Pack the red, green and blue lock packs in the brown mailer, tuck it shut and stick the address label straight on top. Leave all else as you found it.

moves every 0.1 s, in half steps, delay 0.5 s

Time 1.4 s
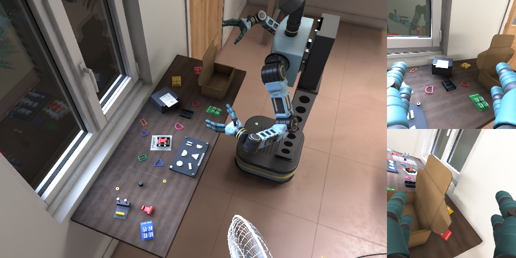C553 R550797655418507444446458573112t519434631i519566631m481566631r481434631e660829665 L527801496436507576576490564112t519566631i519434631m481434631r481566631e613826503

hold
R502504501 L500504500
R502518501e500518500 L500516500e500518500
R500536500e500536500 L502534501e500536500
R500554500e501552498 L502552501e502552501
R500564500e502554494 L502564501e502556504
R502562501e502554494 L500564500e500554503
R502556501e501552498 L500558500e500554503
R500550500e499552502 L500550500e500552500
R500550500e500552503 L502548501e500552500
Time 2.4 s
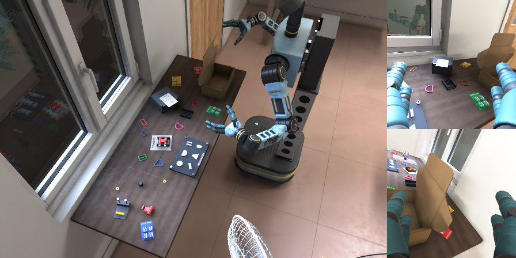C553 R551800655418507444446457573112t519434631i519566631m481566631r481434631e660831665 L527804496436507576576490564112t519566631i519434631m481434631r481566631e613828503

R500542500e498552506 L502540501e498550496
R502528501e496540507 L500528500e500538494
L500512500
hold
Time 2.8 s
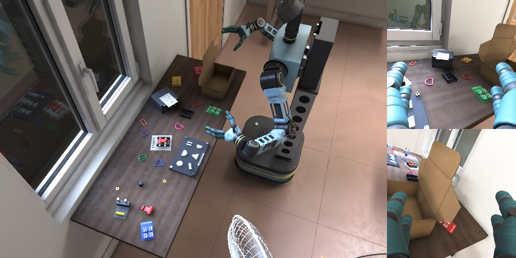C553 R550810655418507444446458573112t519434631i519566631m481566631r481434631e661840664 L527814496436507576576490564112t519566631i519434631m481434631r481566631e613837504

hold
hold
hold
R508502531501504490500t500508500i500492500m500492500r500508500 L473498519499492502500t500492500i500509500m500509500r500491500
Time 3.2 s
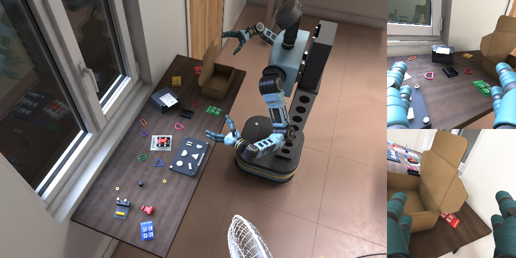C553 R550818655418507444446457573112t519434631i519566631m481566631r481434631e660849665 L527822496436507576576490564112t519566631i519434631m481434631r481566631e613846503

R514506563501510477500t500512500i500488500m500488500r500512500 L442498537499482502500t500488500i500512500m500512500r500488500
R515510598502518462500t500511500i500489500m500489500r500511500 L409496559496468502500t500488500i500512500m500512500r500488500
R512514620502524449500t500511499i500490499m500490499r500511499 L391496570496458502500t500489500i500511500m500511500r500489500
R517512629503530439500t500511500i500489500m500489500r500511500 L383494576493450502500t500497501i500505501m500505501r500495501
R530508630503532433500t500511500i500489500m500489500r500511500 L381494579492444503500t500485501i500523501m500523501r500477501
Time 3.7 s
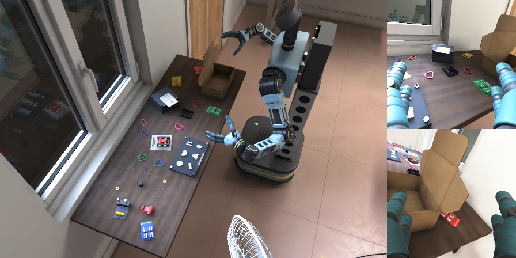C553 R550818655418507444446458573112t519434631i519566631m481566631r481434631e660850665 L526822496436507576576490565112t519566631i519434631m481434631r481566631e613847503

R552504623504534432500t500504500i500493500m500493500r500507500 L382492577493442505500t500497500i500504500m500504500r500497500e468528555
R571502613504534432500t500515499i500476498m500476498r500524498 L383490576492442506500t500499499i500501499m500501499r500499499e446532567
R592500596505534433500t500504500i500495500m500495500r500506500 L383488576493444508500e421536590
R599500581504532437500t500516498i500476496m500476496r500524496 L386488573495448506500t500501499e404530616
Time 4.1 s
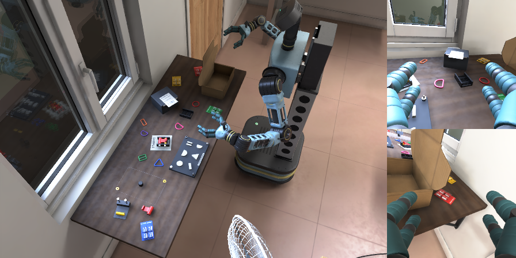C553 R553821672417527452445469578087t519449631i519552631m481552631r481448631e661845674 L510822506423508563563492577087t519551631i519448631m481448631r481552631e611850507

R590502568502524449500t500494500i500508500m500508500r500491500 L400488566496458505500
R569504555502518462500 L417490555497470503500
R541504536501510477500i500514501m500514501 L447494536497482500500
L474496517
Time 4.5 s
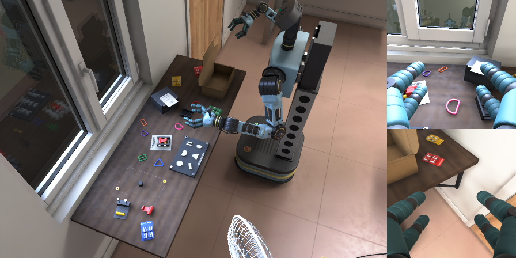C553 R562822693426560468453489587058t519462631i519536631m481536631r481464631e663833689 L489822518407509535534496594075t519546632i519455632m481455632r481545632e605854516

R507500504
hold
hold
hold
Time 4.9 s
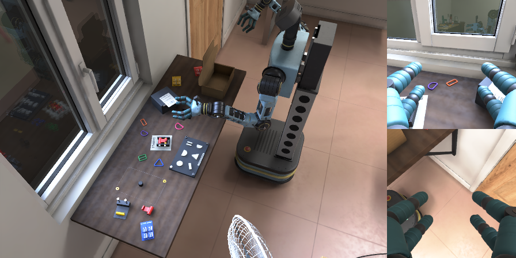C553 R576823704441578478463499593057t519462631i519535631m481535631r481465631e666825694 L473820528401507513513499599077t519547631i519453631m481453631r481547631e590858534

hold
R501498496 L503500497
hold
L501500496
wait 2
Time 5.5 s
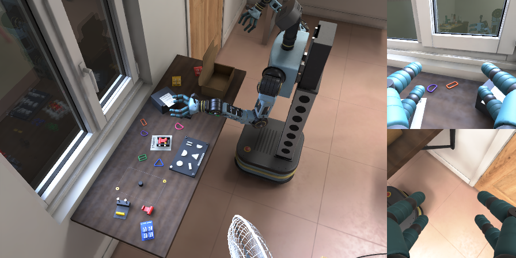C553 R578824707445581479465500594067t519458631i519542631m481542631r481458631e666824695 L470820530401508509509500600077t519547631i519453631m481453631r481547631e586858539

hold
hold
B500503500
B499511500
B498523500
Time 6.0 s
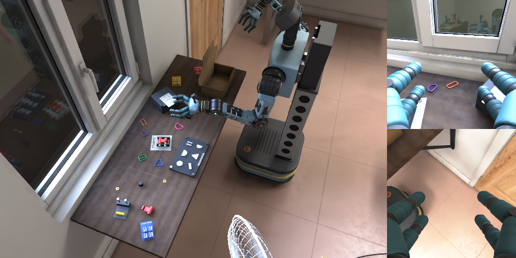C553 R578823706445581479465500594067t519458631i519542631m481542631r481458631e666824695 L470820530401508509509500600077t519547631i519453631m481453631r481547631e587858539

B497536500
B497547501
B496555501
B496562501
B495566501
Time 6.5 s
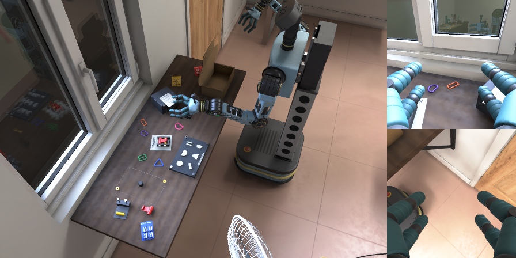C553 R578824705445581479465500594067t519458631i519542631m481542631r481458631e666824693 L470819529401507509509500600077t519547631i519453631m481453631r481547631e586858537

B495568501
B495568501
B496565500
B496560500
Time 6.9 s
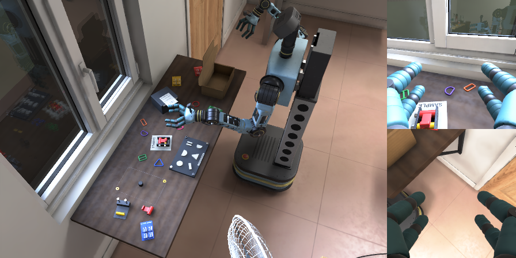C553 R572823687445581479465500594067t519458631i519542631m481542631r481458631e660823676 L464820511401508509509500600077t519547631i519453631m481453631r481547631e581858520

B496552501
B497542501
B498531500
L505498504499500502500 B499519500
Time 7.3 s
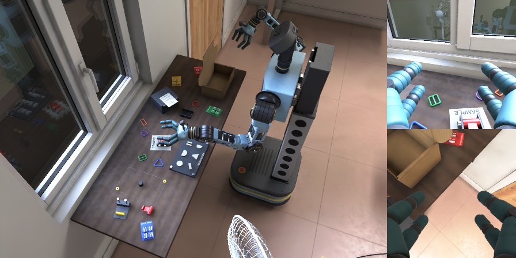C553 R564823664445581479465500594067t519458631i519542631m481542631r481458631e652824650 L457820487401508509509500600077t519547631i519453631m481453631r481547631e573858494

hold
hold
hold
hold
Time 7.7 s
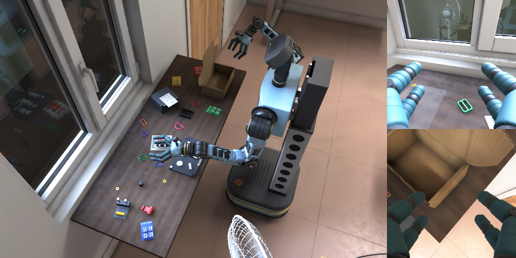C553 R557823641445581479465500593067t519458631i519542631m481542631r481458631e645824628 L450820464401508509509500600077t519547631i519453631m481453631r481547631e566858472

hold
hold
hold
hold
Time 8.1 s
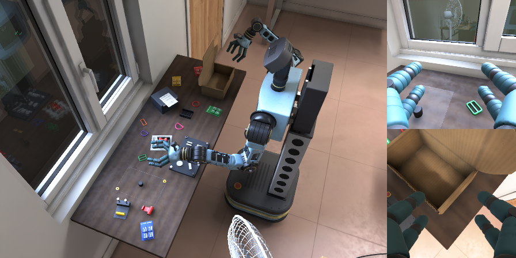C553 R555823634445581479464500593067t519458631i519542631m481542631r481458631e643824624 L448820457401507509509500600077t519547631i519453631m481453631r481547631e565858467

hold
L498498487493496502500
L492496467476488506500
L484488439450478512500
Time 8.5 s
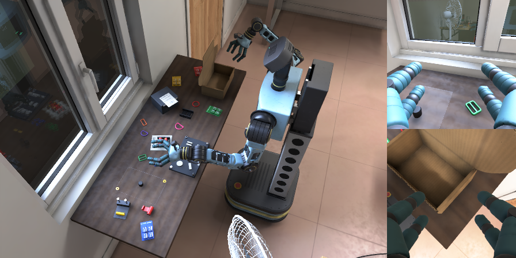C553 R555823635445581479464500593067t519458631i519542631m481542631r481458631e643824624 L448820458401507509509500600077t519547631i519453631m481453631r481547631e565858468

L481478412422468517500e489500467
L481462388389458520500e484498457
L484440375361448522500e481496449
L490414375331440523500e477494438
L497392394303432522500
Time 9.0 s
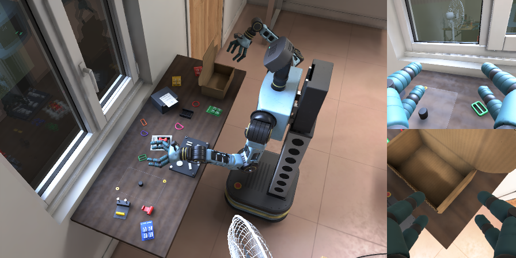C553 R555823635445581479464500593067t519458631i519542631m481542631r481458631e643824624 L448820456400506506507505600077t519547631i519453631m481453631r481547631e565858467

L502380428279426519500
L500382473259422518500
L491406516243422515500
L476450548233424514500
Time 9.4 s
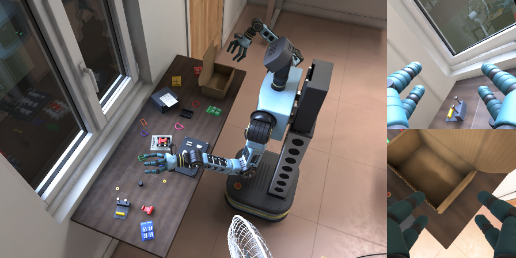C553 R555823635445581479464500593067t519458631i519542631m481542631r481458631e643824624 L444812436402489481478567571077t519547631i519453631m481453631r481547631e562858459

L462508559227432511500e467454410
L449570546227444509500e468446411
L447622509232458503500e471440411
L454658455241476492500e474434417
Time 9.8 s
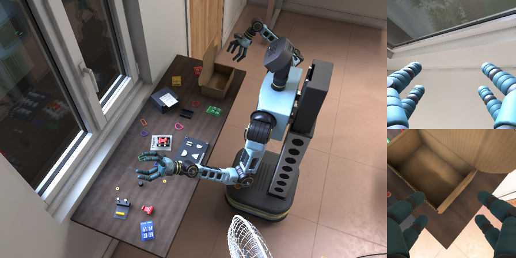C553 R555823635445581479464500593067t519458631i519542631m481542631r481458631e643824624 L444793424414453480463585462077t519547631i519453631m481453631r481547631e558855446

L475670398259492478500e476432424
L500658351284504465500e477430432
L528632322311510452500e480434440
L550598312340514446500e482438450
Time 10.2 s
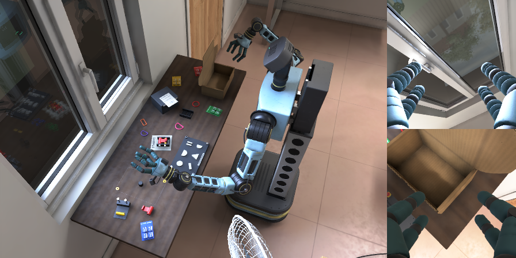C553 R555823635445581479464500593067t519458631i519542631m481542631r481458631e643824624 L438791434416454530496450413077t519547631i519453631m481453631r481547631e552848431

L564566323370512442500e485444460
L569536345398510443500e488450468
L564516378426508451500e490460475
L551504414449504464500e493472483
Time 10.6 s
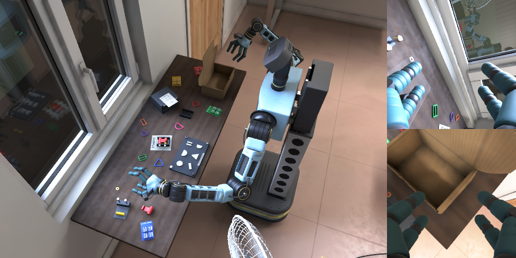C553 R555823635445581479464500593067t519458631i519542631m481542631r481458631e643824624 L433823418413533537491415553077t519547631i519453631m481453631r481547631e548837419

L532498451472502478500e495484490
L516498479
hold
hold
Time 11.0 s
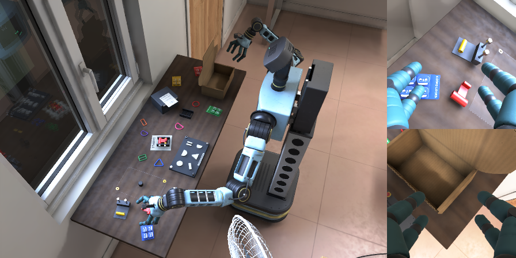C553 R555823635445581479464500593067t519458631i519542631m481542631r481458631e643823624 L444836387433575501480480596077t519547631i519453631m481453631r481547631e545828411

hold
hold
hold
L502498504
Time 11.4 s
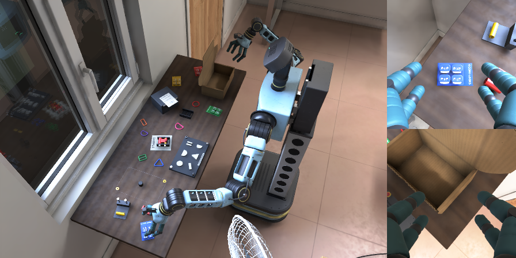C553 R555823635445581479464500593067t519458631i519542631m481542631r481458631e643824624 L449836378444582489480500598077t519547631i519453631m481453631r481547631e544824409

hold
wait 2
L488524495
L477552490
L466572487500502500500
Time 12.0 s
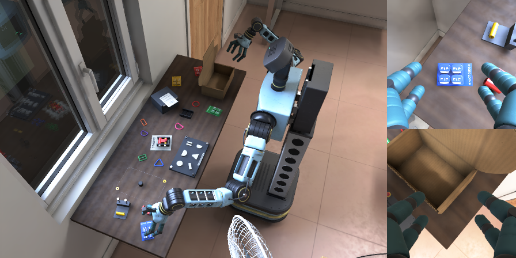C553 R555823635445581479464500593067t519458631i519542631m481542631r481458631e643824624 L449836378444582488480500598077t519547631i519453631m481453631r481547631e544824409

L465576485
L472570489
L482558493
L493538496
hold
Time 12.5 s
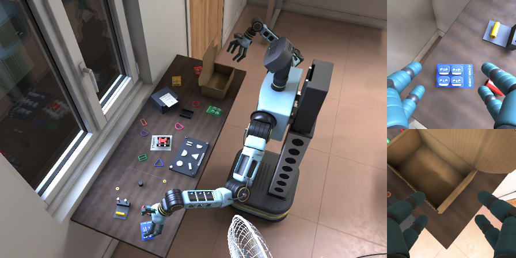C553 R555823635445581479464500593067t519458631i519542631m481542631r481458631e643824624 L447840378444582489480500598077t519547631i519453631m481453631r481547631e544824409

hold
Lt500494500i500505500m500505500r500495500
Lt500488500i500511500m500511500r500489500
Lt500488500i500511500m500511500r500489500
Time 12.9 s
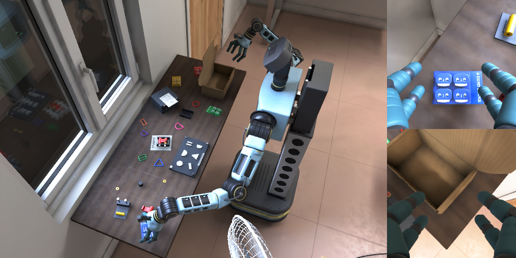C553 R555823635445581479464500593067t519458631i519542631m481542631r481458631e643824624 L442852376444582489481500598077t519547631i519453631m481453631r481547631e541825411

Lt500495500i500511500m500511500r500488500
Lt500495500i500505500m500499500r500495500
Lt500497500i500504500r500495500
Lt500498500m500503500r500497500
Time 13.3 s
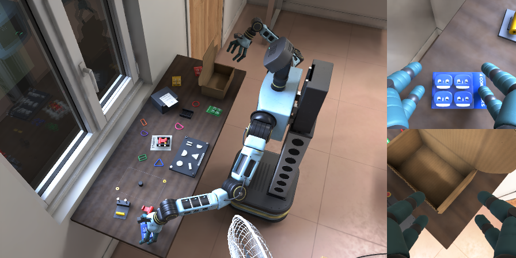C553 R555823635445581479464500593067t519458631i519542631m481542631r481458631e643824624 L442854376444582489480500598077t519546631i519453631m481453631r481547631e541825411

Lt500496500i500508499m500510499r500492499
Lt500493499i500512498m500516498r500487498
Li500512498m500516498r500486498
Lt500502500i500496500m500505500r500496500
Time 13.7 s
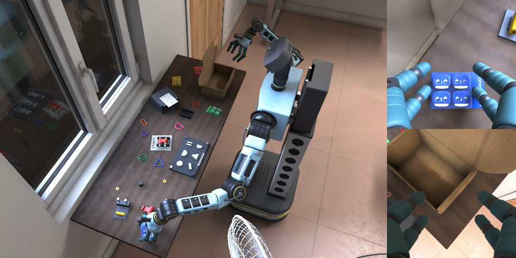C553 R555823635445581479464500593067t519458631i519542631m481542631r481458631e643824624 L442854376444582489480499598052t519534631i519466631m481462632r481537631e541825411

Lm500505500
Lm500506499r500495500
Lm500508499r500494500
Lm500509499r500493500
Lm500509499
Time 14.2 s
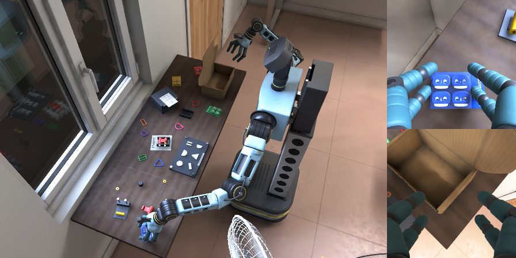C553 R555823635445581479464500593067t519458631i519542631m481542631r481458631e643824624 L442854376444582489480499598035t519527630i519476630m481464631r481535631e541825411

Lm500510499r500492500
Lr500491499
L502488501m500511498r500490499e496502505
L503454503m500512498r500489499
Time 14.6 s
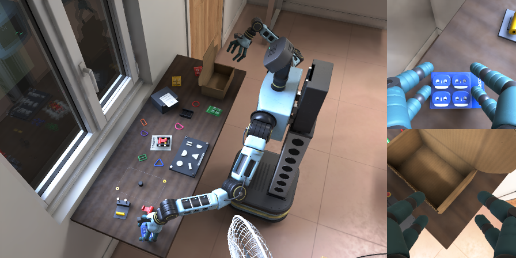C553 R555823635445581479464500593067t519458631i519542631m481542631r481458631e643824624 L442854376444582489480499598047t519532631i519468631m481464631r481536631e541825411

L506424511r500488499
L510408525499502502500m500513498r500487499
L515416547500506500500
L516434575500510500500m500514498r500486498e507508501
L520452602500514500500r500485498e511522509
L523466623500516500500m500515498r500484498e514530515
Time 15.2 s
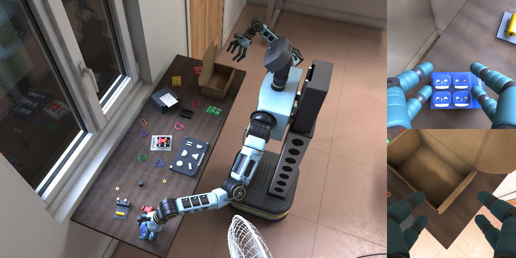C553 R555823635445581479464500593067t519458631i519542631m481542631r481458631e643824624 L442851376444582489480500598047t519532631i519468631m481465631r481536631e541825411

L525474636500520500500e514528515
L527478643502520501500m500516498r500483497e509524514
L527478643503520500500m500517498r500482497e505520512
L527478643503520500500e498514511
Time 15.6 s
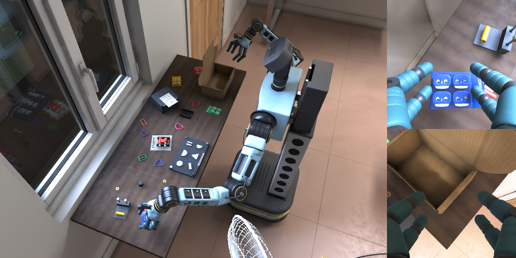C553 R555823635445581479465500593067t519458631i519542631m481542631r481458631e643824624 L444837385443582490484500599047t519532631i519468631m481465631r481536632e542823409

L527478643503520500500m500518497r500481496e491508511
L527478643503520500500m500519497e484504510
L527478643503520500500r500480496e477500512
L525478641502522501500m500520496r500480496e470494513
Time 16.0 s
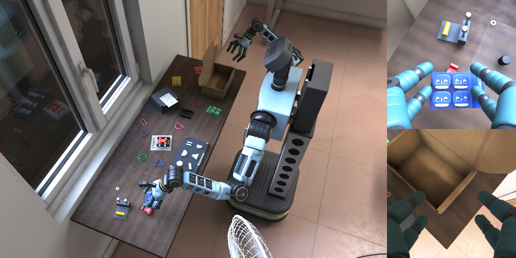C553 R555823635445581479465500593067t519458631i519542631m481542631r481458631e643823624 L448832408442581496494501600047t519532631i519468631m481465631r481536632e544828412

L525478641502522501500m500521496r500479495e463490515
L525478636502520501500e460478510
L524480627503518500500m500522495r500478495e459464501
L522484615503516500500
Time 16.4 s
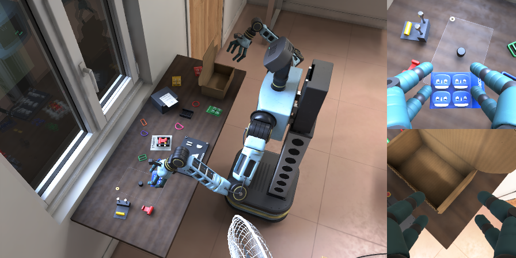C553 R555823635445581479465500593067t519458631i519542631m481542631r481458631e643823624 L452829432442581502505501600047t519532631i519468631m481465631r481535631e543830414

L519488594503512500500m500523495r500477495
L512494559m500524495
Lr500476495
Lm500525494
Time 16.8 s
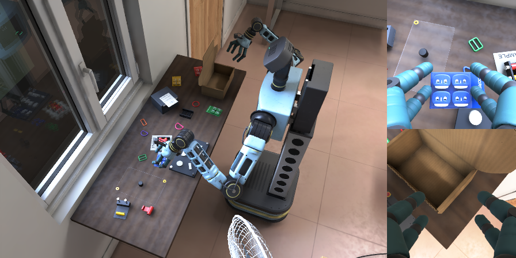C553 R555823635445581479465500593067t519458631i519542631m481542631r481458631e643824624 L456825456442581508516501599047t519532631i519468631m481465631r481535631e537828416

Lr500475494
Lm500526494
Lr500474494
Lm500527493
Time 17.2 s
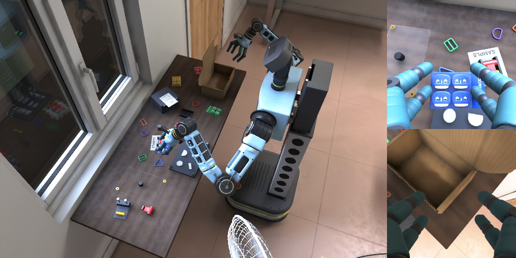C553 R555823635445581479465500593067t519458631i519542631m481542631r481458631e643823624 L458823470442581512522501598047t519532631i519468631m481465631r481535631e531823417

Lr500473493
L501500498m500528493r500472493
hold
Lm500529492r500471493
hold
Lm500530491r500470492
hold
Lm500531491r500469492 B499496502
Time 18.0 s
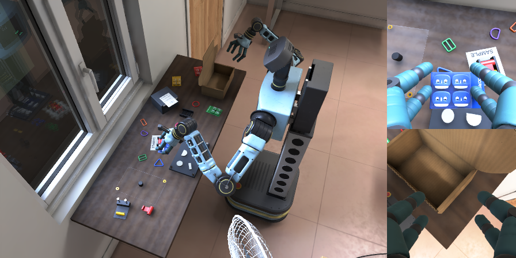C553 R555823635445581479464500593067t519458631i519542631m481542631r481458631e643823624 L459824471443581513522500597047t519532631i519468631m481465631r481535631e531823417

B498489506
Lm500532491r500468491 B496479511
B494470516
Lm500532490r500467491 B493460521
L504496501m500533490 B492452526
Lr500466490 B491445530
Lm500534489 B489440533
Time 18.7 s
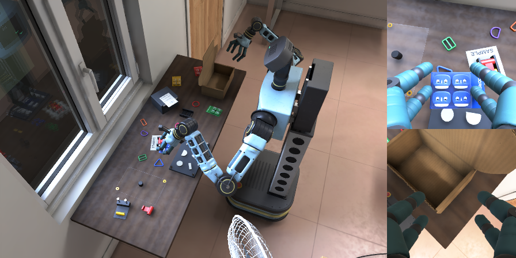C553 R555823636445581479463500593067t519458631i519542631m481542631r481458631e644823626 L460824472443581513521500598047t519532631i519468631m481465631r481535631e533823418

B489435535
Lm500535489r500465489 B488431537
B488429539
Lr500464489 B488428539
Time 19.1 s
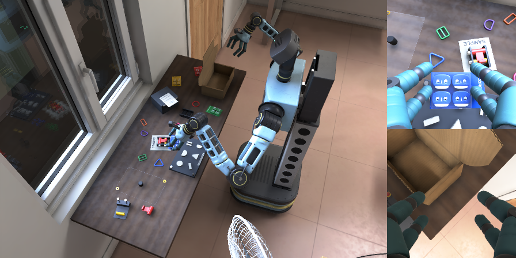C553 R556823648447581475458500591067t519458631i519542631m481542631r481458631e645824641 L472824477442581509515500599047t519532631i519468631m481465631r481535631e546823427

Lm500536488 B489429539
Lr500463488 B489431538
Lm500537488 B489434536
Lm500537487r500462487 B489438533
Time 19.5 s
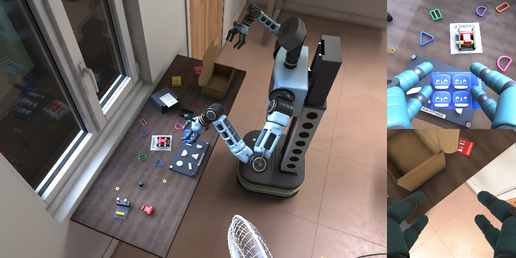C553 R556823666449581470449500586067t519458631i519542631m481542631r481458631e645823667 L490824488441581503505500600047t519532631i519468631m481465631r481535631e568823445

B490444530
Lm500538487r500461487 B491451526
B493459522
Lm500539486 B494468518
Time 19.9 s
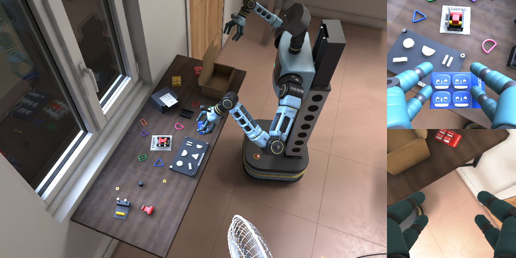C553 R554823685453581464439500579067t519458631i519542631m481542631r481458631e642823697 L508823501441581496494500600047t519532631i519468631m481465631r481535631e591823467

Lr500460486 B496477513
B497487507
Lr500459486
Lm500540486r500459485
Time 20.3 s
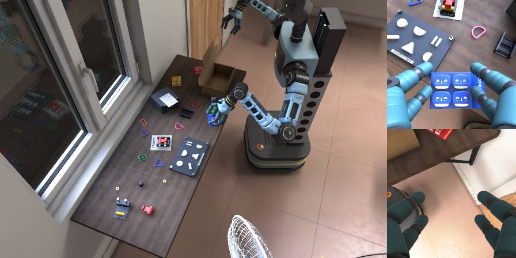C553 R551824699456581460433500575067t519458631i519542631m481542631r481458631e638823720 L520823512442581492486500599047t519532631i519468631m481465631r481535631e607823486

hold
hold
Lm500541485
hold
